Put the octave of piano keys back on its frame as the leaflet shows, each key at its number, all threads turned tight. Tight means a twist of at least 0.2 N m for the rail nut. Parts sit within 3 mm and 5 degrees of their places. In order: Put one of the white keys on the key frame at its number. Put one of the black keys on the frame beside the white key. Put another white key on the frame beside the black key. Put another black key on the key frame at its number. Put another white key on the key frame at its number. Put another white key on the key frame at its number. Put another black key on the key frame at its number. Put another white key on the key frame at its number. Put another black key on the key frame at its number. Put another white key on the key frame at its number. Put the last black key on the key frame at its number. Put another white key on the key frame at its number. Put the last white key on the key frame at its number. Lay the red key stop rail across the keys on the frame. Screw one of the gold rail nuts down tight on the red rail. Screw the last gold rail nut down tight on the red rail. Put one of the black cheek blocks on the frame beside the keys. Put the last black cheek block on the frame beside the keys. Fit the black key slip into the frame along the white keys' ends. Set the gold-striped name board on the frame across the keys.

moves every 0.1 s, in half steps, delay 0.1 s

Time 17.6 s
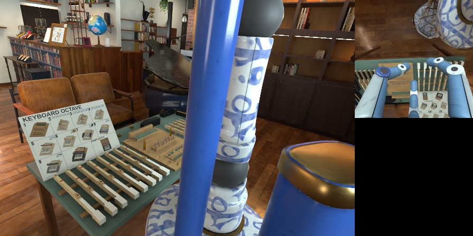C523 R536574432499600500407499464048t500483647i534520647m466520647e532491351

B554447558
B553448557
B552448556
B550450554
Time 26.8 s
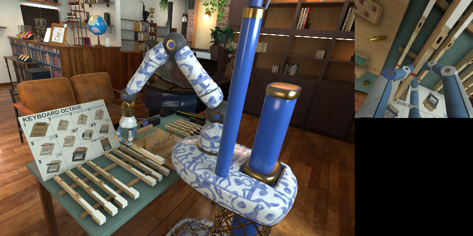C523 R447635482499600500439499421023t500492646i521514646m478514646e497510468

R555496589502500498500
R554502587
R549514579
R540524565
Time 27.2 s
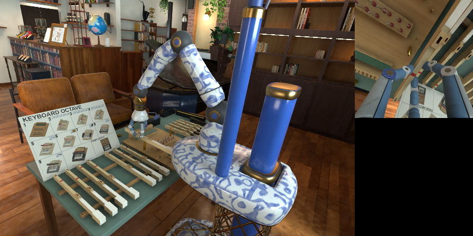C523 R458633501500600500439500420023t500492646i521514646m478514646e504509477

R525526539
R510522515
R502514502
hold
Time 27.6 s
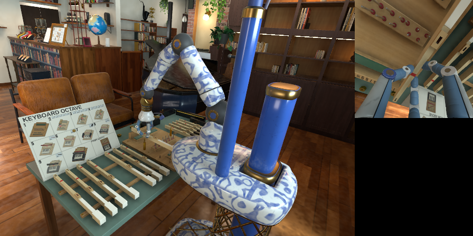C523 R464638510500600500439500421023t500492646i522514646m478514646e504511483

hold
hold
R503502504500500498500
R505506509500500496500
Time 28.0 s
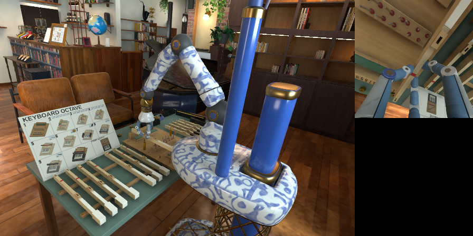C523 R464639510500600501439501421023t500492646i522514646m478514646e504511483

R505514509
R503520504
R502522502
R500524500
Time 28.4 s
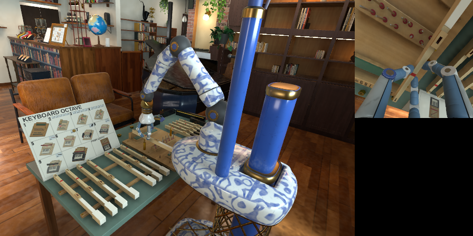C523 R465643511502600501439502421023t500492646i522514646m478514646e502513485

R500524500
R500524500
R500522500
R500516500
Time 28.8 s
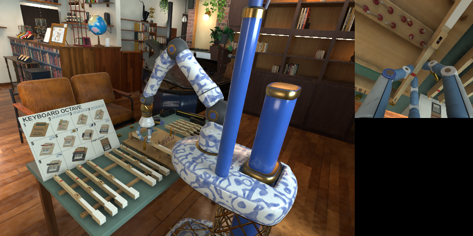C523 R465648512502600501439502421023t500492646i522514646m478514646e500517487

R500508500
hold
R500504500
hold
Rt500490500i510505500m491505500
Rt500491498m490506500
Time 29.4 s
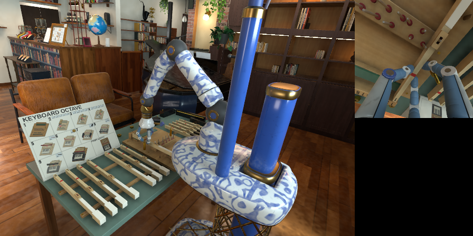C523 R465649511502600501439502421023t500492646i521514646m479514646e499518487

Rt500491498i510505499m491505499
Rt500492500i511507500m489506500
Rt500497502i505503501m494502501
Rt500500502i502501501m497501501
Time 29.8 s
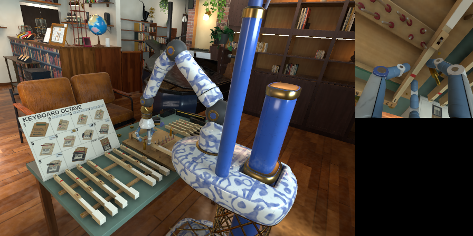C523 R465650511502600501439502421049t500481645i534521646m467520645e498518487

Rm500499501
hold
Ri500499500
Ri500499500
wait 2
R500486500
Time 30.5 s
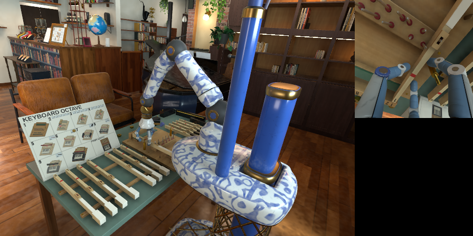C523 R465650511502600501439502421049t500482646i535520646m466520647e499518487

R502470500e510482483
R507446507
R516432516
R539446543
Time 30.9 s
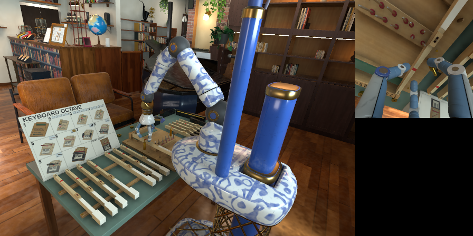C523 R466642512502600501439502421049t500482646i534520646m466520647e501514485

R562470568
R572488583
R576494584500502500500
R576496584
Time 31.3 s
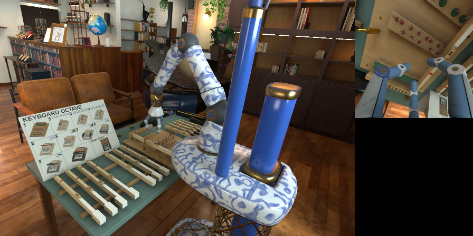C523 R478636526501600501439501421049t500482646i534520646m466520647e511510489

R576498584
R575498582
R575500582500500500500
R575512582
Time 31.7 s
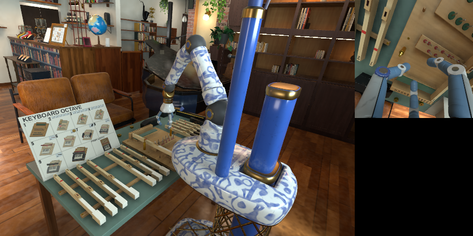C523 R494635544501600500439501421049t500482646i534520646m466520647e521511497

R573526579
R571536577
R569538575e528542552
R566536571e526542548
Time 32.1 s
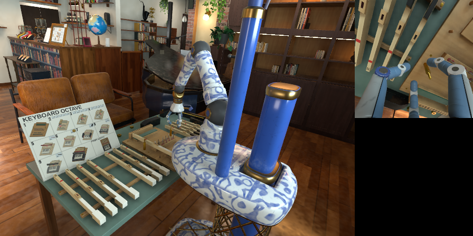C523 R509641560501600500439500421049t500482646i534520646m466520647e528517508

R557532563e525540539
R541522545502500502500e521532529
R525514527
R513506512
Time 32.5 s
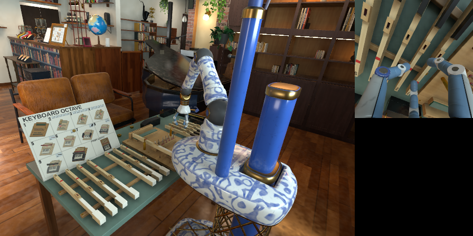C523 R520647572500600500439500421049t500482646i534520646m466520647e534526517

hold
hold
hold
R496506501
R492512501498500500500
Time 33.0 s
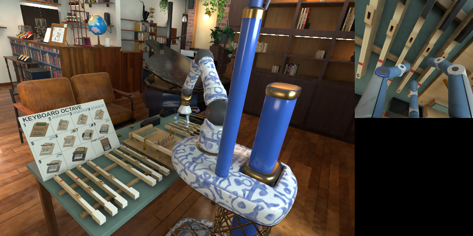C523 R521647573500600500439500421049t500482646i534520646m466520647e535527518

R490522501
R492530499
R496526500
R498520500
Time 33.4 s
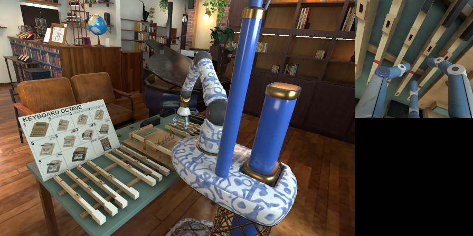C523 R519652573500600499439499421049t500482646i534520646m466520647e533530520

hold
hold
hold
Rt500508500i492495500m508495500
Rt500511499i490494500m511494500
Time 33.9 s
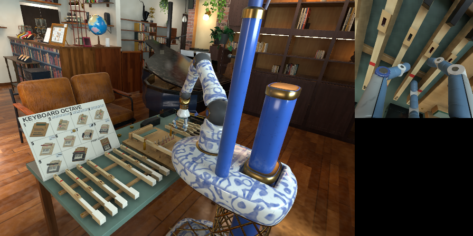C523 R519654573500600499439499421049t500482646i534520646m466520647e533532521

Rt500510499i490494500m510494500
hold
Rt500505499i494497500m505496499
Rt500507498i493495500m507494499
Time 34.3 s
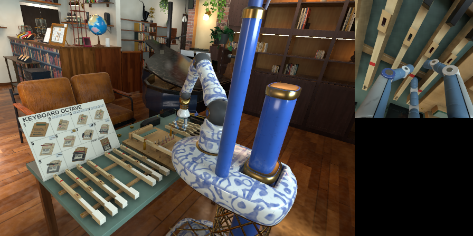C523 R519654573500600500439499421029t500491646i525515647m475515647e533532521

Rt500509497i492494499m508493498
Rt500511496i493492498m508491498
Rt500512494i495491497m506490497
Rt500513492i499491496m503489496
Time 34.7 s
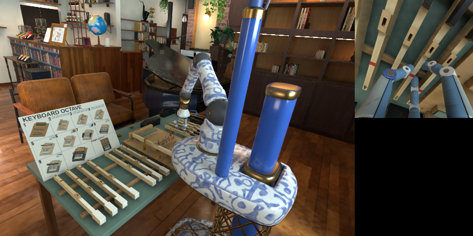C523 R519654573500600500439500421023t500492647i520514648m479514647e533532521

hold
hold
R500488500
R500474498
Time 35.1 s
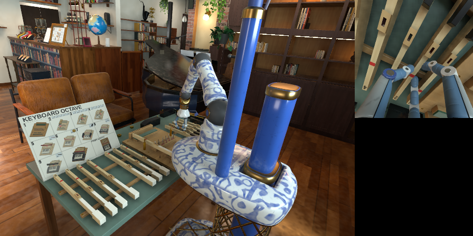C523 R519654573500600499439499421023t500492646i521514646m479514646e533532521

R495450493
R486434482
R466434462
R447444441
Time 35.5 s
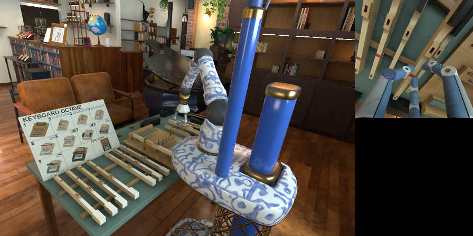C523 R517643570500600500439500421023t500492646i521514646m479514646e533525516

R436456430
R433464425
R433472423500500500500
R431478421
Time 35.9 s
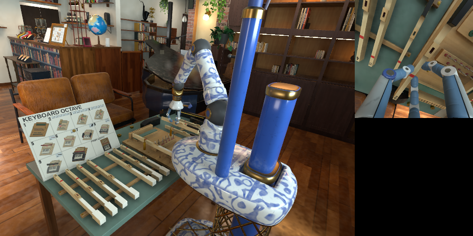C523 R504634556500600500439500421023t500492646i521514646m479514646e528515506

R429486421
R429494421
R429502421
R429508421
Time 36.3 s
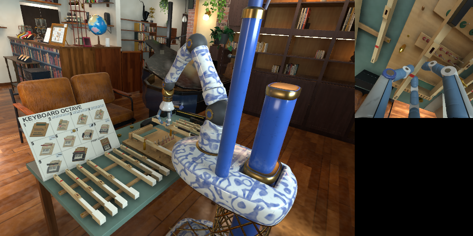C523 R489632539500600501439501421023t500492646i521514646m479514646e522510496

R429514421500498500500
R431518421e450504466
R438520428
R445518439
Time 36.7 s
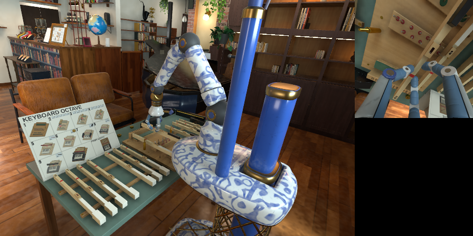C523 R474635523501600501439501421023t500492646i521514646m479514646e512509489

R461514455
R475508473500500500500
R490502487
hold
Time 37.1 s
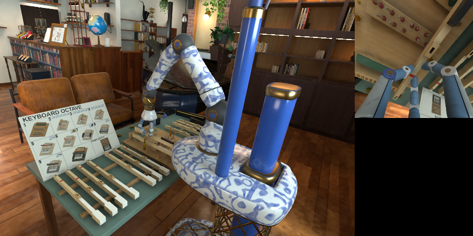C523 R467638515501600501439501421023t500492646i521514646m479514646e506511485

hold
hold
R498508500502498498500
R498516500506498497500
R498522500
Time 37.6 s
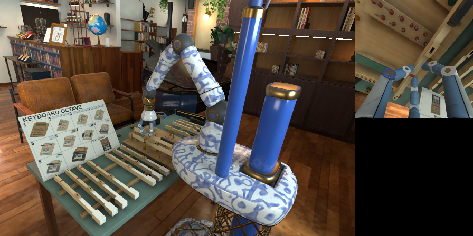C523 R467639514501600502440502420023t500492646i521514646m479514646e505511484

R500526500
R502524500503500504500
R502518496507500509500
R502508496
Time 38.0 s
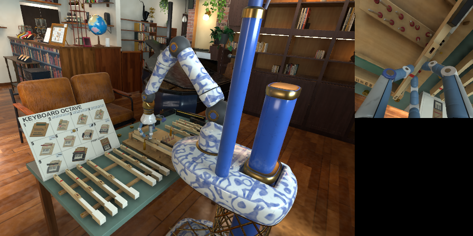C523 R467644515501600505440504420023t500492646i521514646m479514646e502514484

hold
hold
Rt500490499i510506500m490506500
Rt500491498i509505499m491505499
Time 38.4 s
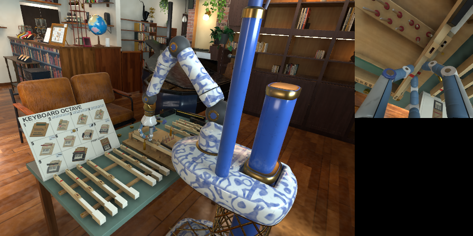C523 R467645514498600507440505420023t500492646i521514646m479514646e502514484

Rt500491498i509505499m491505499
Rt500492500i511506500m490506500
Rt500497502i506503501m494503501
Rt500500502i503501501m497501501
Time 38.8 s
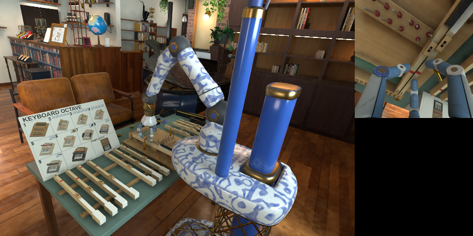C523 R467645514498600507440505420044t500482644i531520645m469519645e502514484

Ri501499502
Ri501498503
Rt500501500i501497503
hold
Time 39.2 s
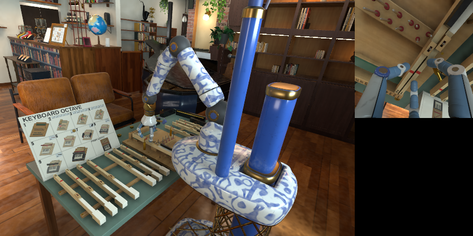C523 R467645514498600507440504420048t500482646i533520646m466520646e502513484

Ri502497501
Ri503498500
R502502502i504498499
R502492502i504499498
R500478498i504501497
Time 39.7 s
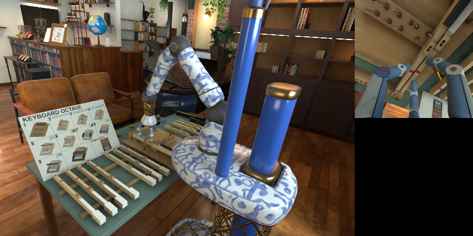C523 R467644514498600506440504420048t500483646i534519647m466520646e502513484

R488458480i500502498
R473448460i498502500
R455460436
R445478421498500500500i498500501
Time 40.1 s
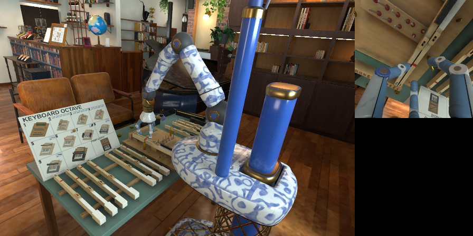C523 R464637510498600507440505420049t500482646i536520645m466520646e504509479

R438492412496500500500i499500501
R439498408
R437500408498500500500
R439500408496500500500
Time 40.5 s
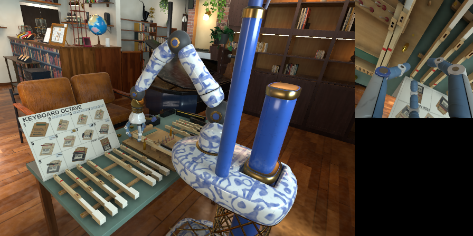C523 R452634493499600506440504420048t500482646i534520646m466520646e500509470

R439500408
R439502408496502500500
R437504408
R439508410e463528455
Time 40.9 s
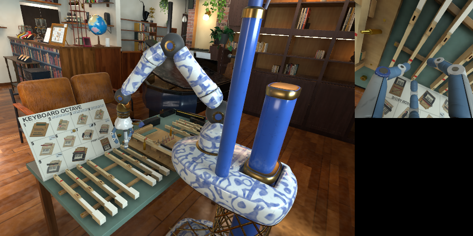C523 R439634473500600504439503421048t500482646i534520646m466520646e493512461

R441514410498500500500e461534453
R441520410496500501500e461540457
R440524412496500501500
R440526412
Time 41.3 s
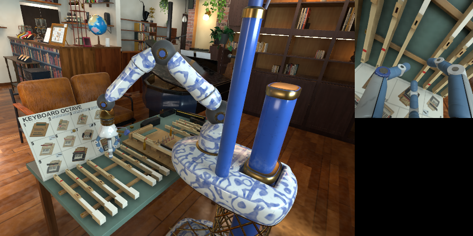C523 R426637454501600502439502421048t500482646i534520646m466520646e485520452

R440528412498500502500
R442528414
R447524421498500502500
R452520430496500500500
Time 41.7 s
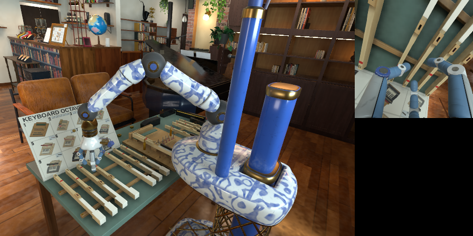C523 R413643436501600501439501421048t500482646i534520646m466520646e477531443

R466516449
R479510471
R490504487
R497500496
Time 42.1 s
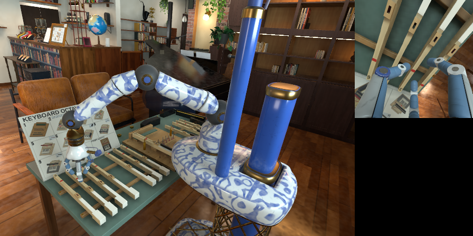C523 R405646425502600500439501421048t500482646i534520646m466520646e472541438

hold
hold
hold
R500508500
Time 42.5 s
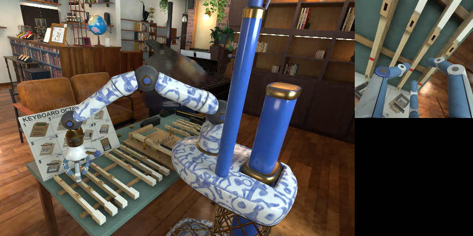C523 R405646424501600499439500421048t500482646i534520646m466520646e472541437

R500516500
R502524500
R502530500
R500528500
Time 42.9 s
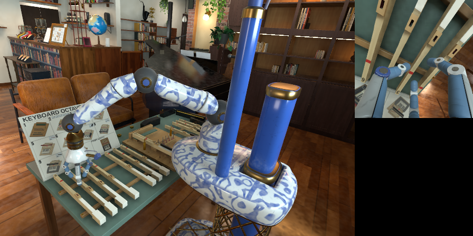C523 R405650424501600499439500421048t500482646i534520646m466520646e471543437

R500520500
R500510502
hold
R500500500
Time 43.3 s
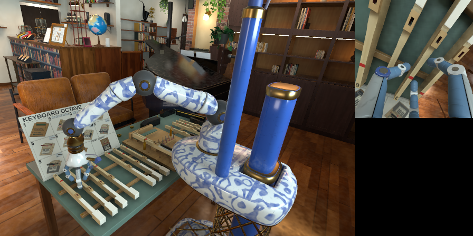C523 R405654424501600499439500421048t500482646i534520646m466520646e470546437

hold
Rt500508500i492495500m509494500
Rt500511499i490494500
Rt500510499i490494500m510494500
hold
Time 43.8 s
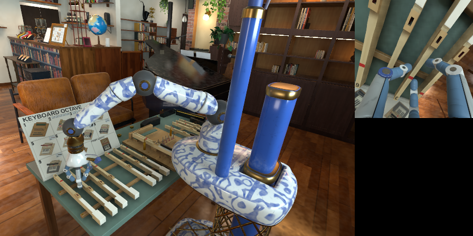C523 R405654424501600499439500421036t500489646i529517647m472516646e470546437

Rt500505499i495497500m506496500
Rt500508498i494495500m507494500
Rt500510496i493494499m507493499
Rt500511494i493493498m506491498
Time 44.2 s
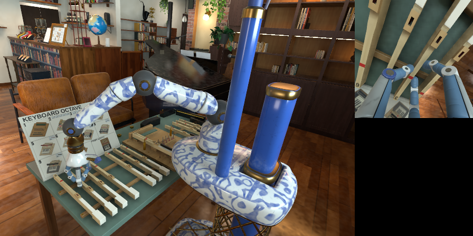C523 R405654424501600499439500421026t500492647i523515647m477515647e470546437

Rt500512492i495492497m504490497
Rt500513491i497491496m502489496
hold
hold
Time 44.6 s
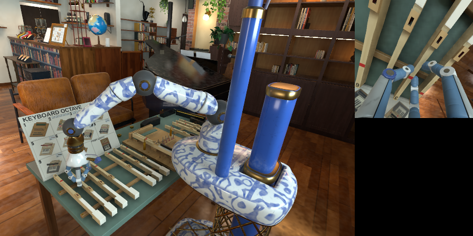C523 R405654424501600499439500421023t500492646i521514647m479514647e470546437

hold
R500486500
R502472502
R507450511
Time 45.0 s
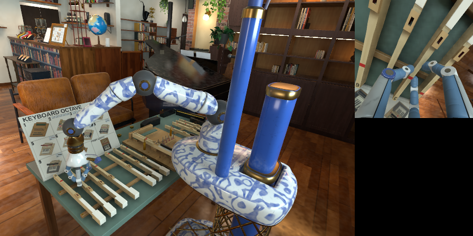C523 R405653424501600500439500421023t500492646i521514646m478514646e470546437

R515434522
R533438546
R548454570
R556466585500500500500
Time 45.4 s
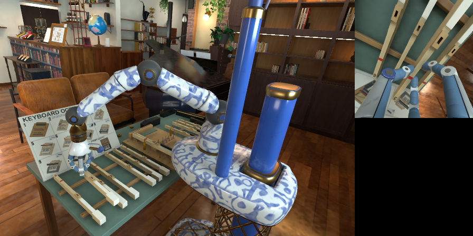C523 R409642429500600499439500421023t500492646i521515646m478514646e475535440

R558472588
R560474588
R560476588500498498500e539454541
R559478590e540458539
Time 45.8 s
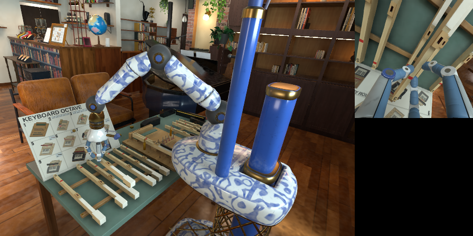C523 R421636447499600499439499421023t500492646i521515646m478514646e483521450

R560484588e537464541
R559490590e535470545
R559494590498500500500e535476545
R561498590
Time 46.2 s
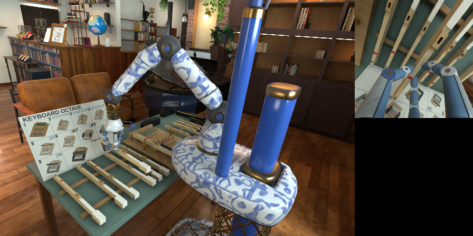C523 R434632465499600499439499420023t500492646i521515646m478514646e492513459

R561498590
R561498590
R561498590
R561500590500498500500
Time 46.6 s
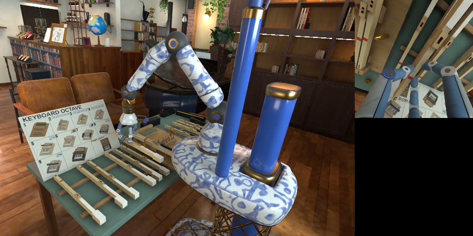C523 R447632484499600498440498420023t500492646i521515646m478514646e499509469

R559500590
R561504590
R560506588
R555514579
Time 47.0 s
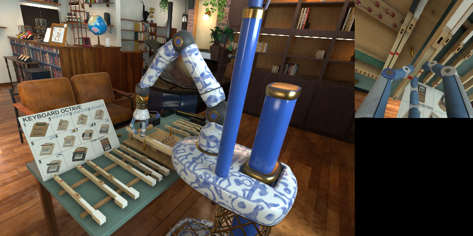C523 R459632503498600498440497420023t500492646i521515646m478513646e506508479

R546520566
R529524542
R512522520
R503514504
